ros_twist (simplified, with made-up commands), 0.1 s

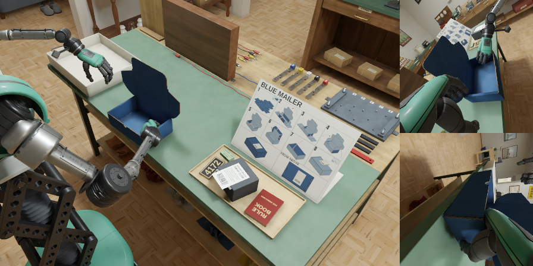R 497 -96 844, 63 7 -77, -11 99 0, 7, tips 14 37 122, 22 56 127, 4 62 124, -13 61 121, -28 56 109. L 428 206 1013, 5 -7 -100, -54 83 -9, 60, tips 15 -9 124, 21 -84 125, 4 -84 125, -13 -85 121, -28 -87 109. Base. Camera -26 -940 1847, 47 53 -71, 74 -67 0

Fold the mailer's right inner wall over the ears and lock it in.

right_twist: {linear: {x: -0.004, y: -0.001, z: -0.001}, angular: {x: 0.00, y: 0.00, z: 0.00}}
right_gripper: {position: 0.000}
right_thumb: {thumb_x: 0.000, thumb_y: 0.000, thumb_z: 0.000}
right_index: {index_x: 0.000, index_y: 0.000, index_z: 0.000}
right_middle: {middle_x: 0.000, middle_y: 0.000, middle_z: 0.000}
right_ring: {ring_x: 0.000, ring_y: 0.000, ring_z: 0.000}
right_little: {little_x: 0.000, little_y: 0.000, little_z: 0.000}
left_twist: {linear: {x: 0.000, y: 0.000, z: 0.000}, angular: {x: 0.00, y: 0.00, z: 0.00}}
left_gripper: {position: 0.061}
left_thumb: {thumb_x: 0.000, thumb_y: 0.000, thumb_z: 0.000}
left_index: {index_x: 0.000, index_y: 0.000, index_z: 0.000}
left_middle: {middle_x: 0.000, middle_y: 0.000, middle_z: 0.000}
left_ring: {ring_x: 0.000, ring_y: 0.000, ring_z: 0.000}
left_little: {little_x: 0.000, little_y: 0.000, little_z: 0.000}
cmd_vel: {linear: {x: 0.051, y: 0.000}, angular: {z: 0.00}}
